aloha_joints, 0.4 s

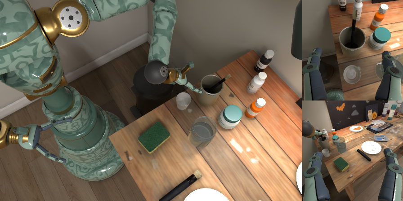R joints 42 26 -30 141 52 -68 106, 333 30 345, 49 84 -24, 87 -50 1, 83, tips 0 -50 96, 0 49 97. L joints 48 92 -65 128 -146 99 29, 284 445 189, 17 76 -63, 98 -21 1, 83, tips 0 49 97, 0 -49 97. Torso joints 518. Camera 565 130 929, -35 19 -92, 48 88 0
[0.837, 1.605, -1.129, 2.235, -2.547, 1.727, 0.498, 1.00, 0.000, 0.049, 0.097, 0.000, -0.049, 0.097, 0.726, 0.453, -0.525, 2.461, 0.902, -1.192, 1.851, 1.00, 0.000, -0.050, 0.096, 0.000, 0.049, 0.097, 0.518]

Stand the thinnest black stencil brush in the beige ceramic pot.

[0.853, 1.587, -1.105, 2.297, -2.523, 1.812, 0.513, 1.00, 0.000, 0.050, 0.097, 0.000, -0.049, 0.097, 0.726, 0.452, -0.526, 2.461, 0.902, -1.192, 1.852, 1.00, 0.000, -0.049, 0.096, 0.000, 0.049, 0.097, 0.518]
